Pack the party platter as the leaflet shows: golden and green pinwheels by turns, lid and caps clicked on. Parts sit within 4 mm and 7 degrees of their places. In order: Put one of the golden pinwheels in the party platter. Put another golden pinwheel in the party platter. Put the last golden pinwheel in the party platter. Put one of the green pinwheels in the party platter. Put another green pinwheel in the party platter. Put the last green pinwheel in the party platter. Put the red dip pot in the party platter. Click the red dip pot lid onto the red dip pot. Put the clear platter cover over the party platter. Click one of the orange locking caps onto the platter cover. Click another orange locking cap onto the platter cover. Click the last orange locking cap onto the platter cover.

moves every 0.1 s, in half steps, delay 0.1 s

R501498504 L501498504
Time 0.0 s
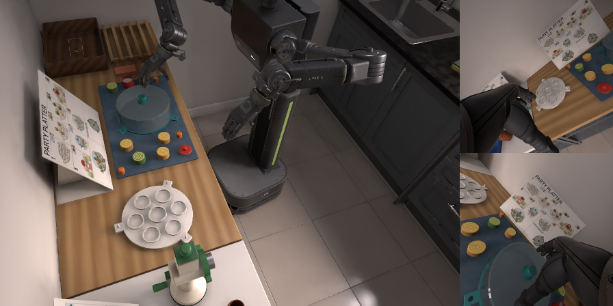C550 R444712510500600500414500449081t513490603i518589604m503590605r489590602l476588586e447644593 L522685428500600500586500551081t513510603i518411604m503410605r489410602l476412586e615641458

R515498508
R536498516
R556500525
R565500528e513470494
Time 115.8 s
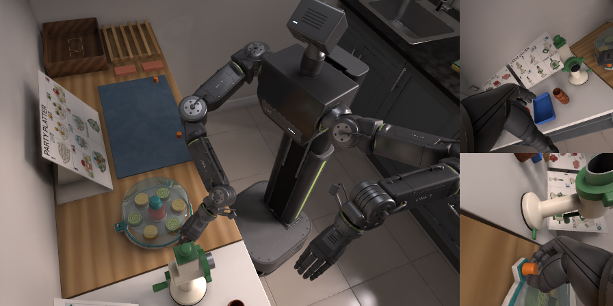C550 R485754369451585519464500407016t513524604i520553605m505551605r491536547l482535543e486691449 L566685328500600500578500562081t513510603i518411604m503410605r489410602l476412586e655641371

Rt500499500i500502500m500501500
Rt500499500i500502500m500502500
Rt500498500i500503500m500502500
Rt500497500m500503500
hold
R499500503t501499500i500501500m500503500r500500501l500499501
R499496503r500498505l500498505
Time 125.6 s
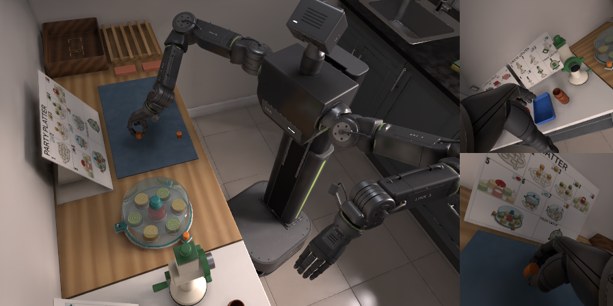C550 R432744466498598482400500508016t513525604i520553605m505553605r492535547l482535543e473672543 L566685329500600500578500563081t513510603i518411604m503410605r489410602l476412586e654641370

R563502380500502500500e451492381
R571504384500502500500e458496377
R575504389500504500500e467498374
R580504394e477484365
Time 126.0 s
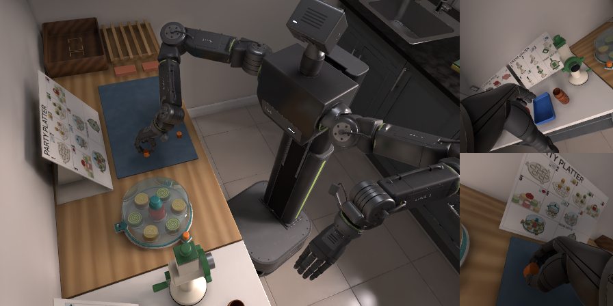C550 R443744445498598483400500510016t513525604i520553605m505553605r492535547l482535543e464671523 L566685329500600500578500563081t513510603i518411604m503410605r489410602l476412586e655641370

R582504399e487466357
R578506415500502500500e499456362
R569510431e508462378
R552516452e510482411
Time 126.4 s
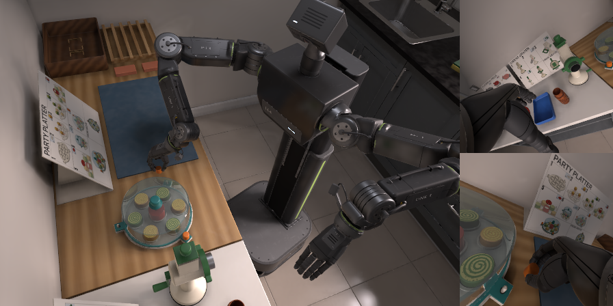C550 R457746428498598483401500511016t513525604i520553605m505553605r492535547l482535543e462667499 L566685328500600500578500563081t513510603i518411604m503410605r489410602l476412586e655641370

R535520470499502498500
R519516488
hold
hold
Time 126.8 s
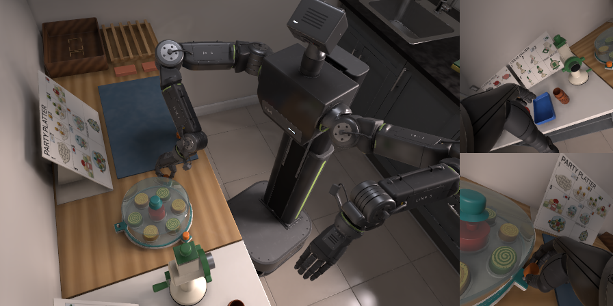C550 R463749423498599483401500512016t513525604i520553605m505553605r492535547l482535543e463665487 L566685328500600500578500562081t513510603i518411604m503410605r489410602l476412586e655641370

hold
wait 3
R499500504
hold
R499500504
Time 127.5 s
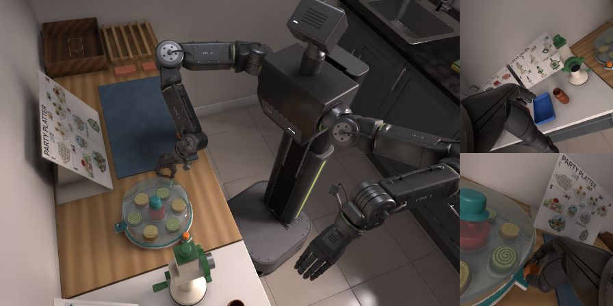C550 R463749423498598483401500512016t513525604i520553605m505553605r492535547l482535543e463666487 L566685328500600500578500562081t513510603i518411604m503410605r489410602l476412586e655641370

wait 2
R501504504
R501510504
R501514504
R501518504t500511497i499495499m499494497r499501499
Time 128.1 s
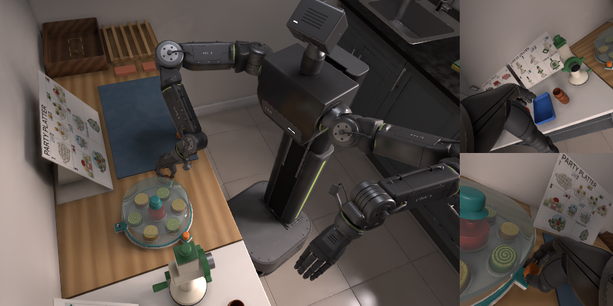C550 R463750423498598483401500512016t513525604i520553605m505553605r492535547l482535543e463666487 L566685328500600500578500562081t513510603i518411604m503410605r489410602l476412586e655641370

R501518504
R501516504
hold
R499504503
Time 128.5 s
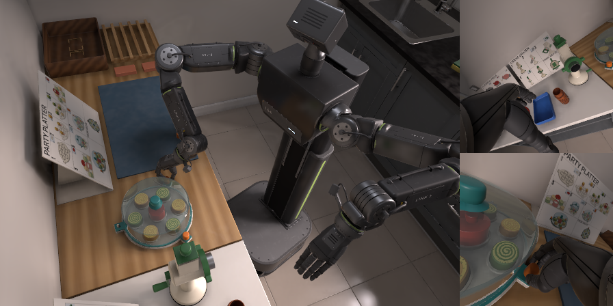C550 R463753423498598483401500512015t513525604i520553605m504552605r491536547l482535543e463668486 L566685328500600500578500562081t513510603i518411604m503410605r489410602l476412586e655641370

hold
hold
hold
R501504504t500516495i499492498m500492497
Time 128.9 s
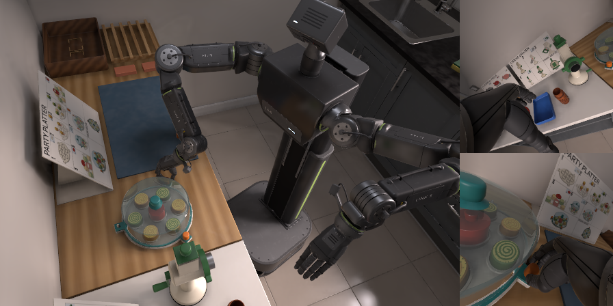C550 R463754423498598483401500512015t513525604i520553605m504552604r491536547l482535543e463669486 L566685328500600500578500562081t513510603i518411604m503410605r489410602l476412586e655641370

R501510504t501517494m500491496
R501514504t501518494i499491497
R501514502
R501512502
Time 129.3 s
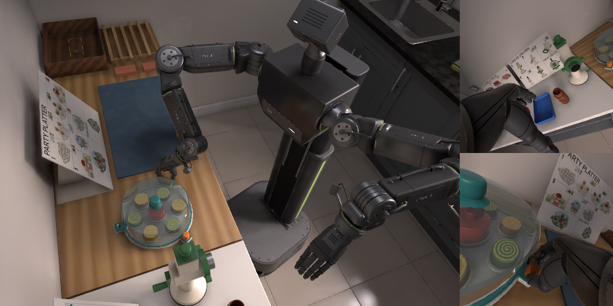C550 R463755423498598483401500512014t513526604i521551605m504552604r491536547l482535543e463670486 L567685328500600500578500562081t513510603i518411604m503410605r489410602l476412586e655641370

R499510503500500500500i498493498
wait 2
R499504504
R499498504e502492493
R499494504e501492497
